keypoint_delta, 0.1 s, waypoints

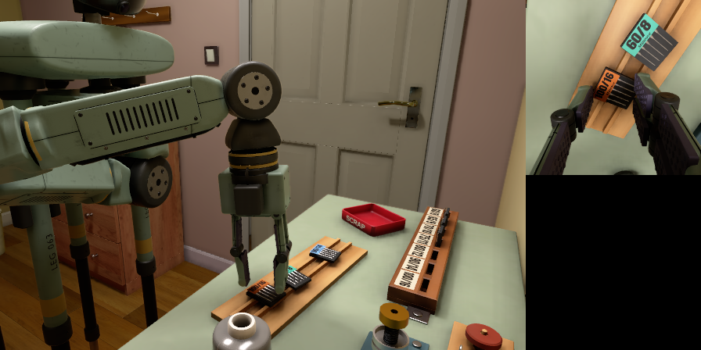R 2 273 440, 8 99 -7, 97 -9 -21, 40. Base. Camera 1226, 0 29 96, 100 -1 0

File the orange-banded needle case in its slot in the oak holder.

R494499505506500481509498507 B500500500
